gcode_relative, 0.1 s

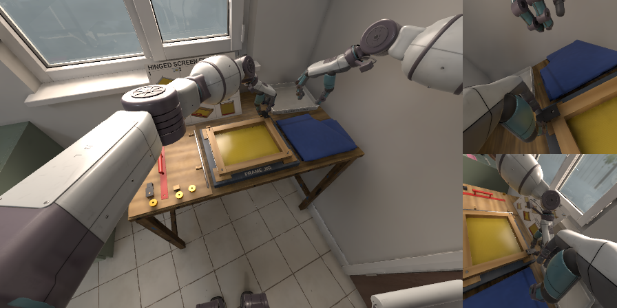R 728 -400 223, -1 0 -100, 68 74 -1, 50, tips 22 23 153, 30 93 155, 6 93 154. L 849 -264 69, -6 -1 -100, -21 98 0, 4, tips 22 -41 153, 24 -75 154, 9 -56 79. Base. Head -8 54. Camera 185 -10 641, 59 -8 -80, -13 -99 0

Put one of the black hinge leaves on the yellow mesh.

T1 G91 G1 X0.0 Y0.0 Z0.0 A0.0 B0.0 C0.0 S50.1
T2 G91 G1 X0.0 Y0.0 Z0.0 A0.0 B0.0 C0.0 S0.0
